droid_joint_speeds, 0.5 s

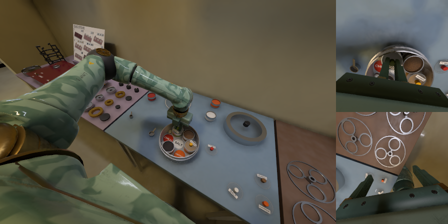R joints 118 88 -115 126 -125 106 -121, 338 -401 178, -1 0 -100, -82 -58 1, 110. L joints 97 34 -116 102 107 -77 90, 453 167 59, 0 1 -100, 0 -100 -1, 15. Torso joints 358. Base. Camera 126 39 554, 59 34 -73, 50 -87 0

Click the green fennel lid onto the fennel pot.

[0.00, 0.01, 0.00, 0.01, 0.00, 0.00, 0.00, 0.00, 0.07, 0.01, 0.01, 0.05, 0.07, -0.05, 0.03, 1.00, 0.001, 0.000, 0.000, 0.000]
